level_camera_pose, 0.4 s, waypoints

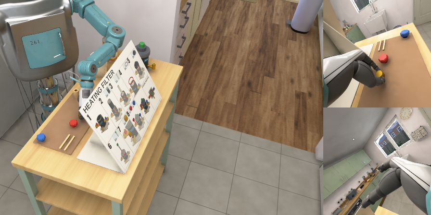R -671 600 938, 99 6 -11, -10 -14 -98, 96, tips 15 -12 123, 21 106 124, 4 106 125. L -290 1097 1029, -22 97 -6, -27 0 96, 10, tips 15 -28 124, 15 -62 125, 7 -43 72. Base. Camera 1126, 6 70 71, 100 -8 0
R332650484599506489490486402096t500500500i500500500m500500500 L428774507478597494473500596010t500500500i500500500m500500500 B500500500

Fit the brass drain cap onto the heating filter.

R333650484 L428771510479597494473500596000t501483495i502516495m500500495
